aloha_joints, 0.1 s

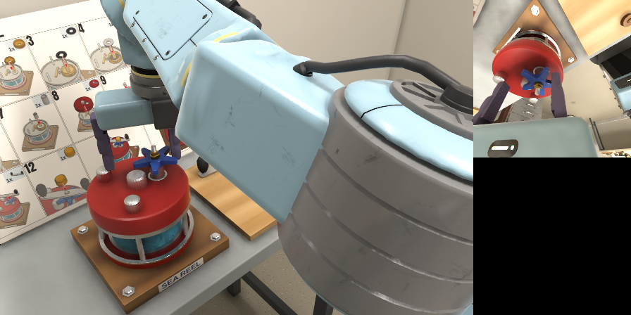R joints -75 72 -92 90 35 112 153, 520 305 147, 1 0 -100, -44 -90 0, 72. Torso joints 474. Camera 137 515 449, 62 -52 -59, -65 -76 -1
[-1.304, 1.252, -1.613, 1.572, 0.610, 1.959, 2.676, 1.00, 0.474]

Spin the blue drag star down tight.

[-1.318, 1.252, -1.616, 1.585, 0.609, 1.958, 2.677, 1.00, 0.474]
